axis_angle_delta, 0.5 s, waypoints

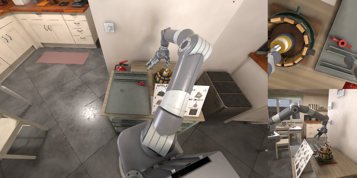R 612 -340 247, -10 5 -99, 11 99 4, 127, tips 0 -75 176, 30 124 158, 0 75 178, -30 120 161. Base. Camera 8 132 907, 55 -20 -81, -34 -94 0

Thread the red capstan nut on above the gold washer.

position: 0.8 4.5 -2.7; rotation: -0.36 -0.83 0.43 2.2; gripper: 10.1; thumb: 0.0 1.2 -0.1; index: 0.0 0.1 -0.1; middle: 0.0 -1.7 0.0; ring: 0.0 0.4 -0.4
base: 0.0 0.0 0.0
